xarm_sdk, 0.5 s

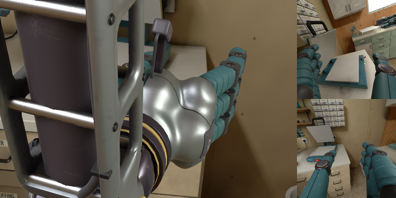R 599 -344 297, 83 56 -7, 55 -83 -6, 106, tips 0 -58 249, 37 76 248, 0 76 248, -37 76 248. L 609 313 307, 74 -67 -7, -65 -69 -31, 202, tips 0 120 232, 37 -117 234, 0 -117 234, -37 -117 234. Camera 187 -755 559, 57 67 -47, 78 -63 3
right.set_servo_cartesian([598.9, -344.1, 296.7, -138.9, -84.6, -7.3])
right.set_gripper_position(445)
right.move_thumb(0.0, -58.0, 248.8)
right.move_index(36.8, 75.9, 248.4)
right.move_middle(0.0, 75.9, 248.4)
right.move_ring(-36.8, 75.9, 248.4)
left.set_servo_cartesian([609.3, 313.3, 306.6, -103.1, -71.5, -119.5])
left.set_gripper_position(850)
left.move_thumb(0.0, 119.6, 231.8)
left.move_index(36.8, -116.9, 234.5)
left.move_middle(0.0, -116.9, 234.5)
left.move_ring(-36.8, -116.9, 234.5)

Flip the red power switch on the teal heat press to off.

right.set_servo_cartesian([598.8, -344.1, 296.7, -138.8, -84.6, -7.4])
right.set_gripper_position(0)
right.move_thumb(0.0, 40.3, 222.8)
right.move_index(36.9, 15.0, 242.7)
right.move_middle(0.0, 18.3, 243.0)
right.move_ring(-36.9, 15.0, 242.7)
left.set_servo_cartesian([609.4, 313.3, 306.6, -102.9, -71.5, -119.8])
